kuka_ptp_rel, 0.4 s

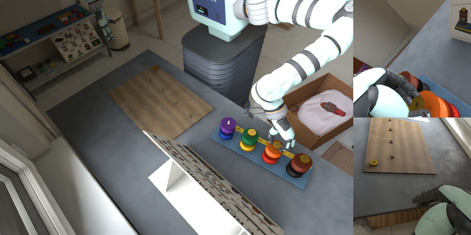R joints 40 94 -24 105 144 -94 12, 423 -366 901, -45 -3 -89, 64 69 -34, 81, tips 13 -10 103, 18 89 104, 3 90 105. L joints 93 108 -102 113 -146 93 -87, 415 555 847, 0 0 -100, -5 -100 0, 19, tips 18 -23 104, 19 -56 105, 5 -53 104. Torso joints 160. Base. Camera 873 617 1500, -38 -47 -80, -72 70 -7

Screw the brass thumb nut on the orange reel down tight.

R: PTP_REL {A1 0.34, A2 -0.34, A3 -0.22, A4 -0.25, A5 -0.09, A6 -0.31, A7 0.20}
L: PTP_REL {A1 -1.99, A2 4.37, A3 0.04, A4 3.12, A5 -0.73, A6 -13.05, A7 -6.30}
L: GRIP(2.6)
L: SET_thumb({thumb_x -1.4, thumb_y 0.0, thumb_z 0.0})
L: SET_index({index_x 0.1, index_y 1.5, index_z 0.1})
L: SET_middle({middle_x 0.1, middle_y -0.9, middle_z 1.3})
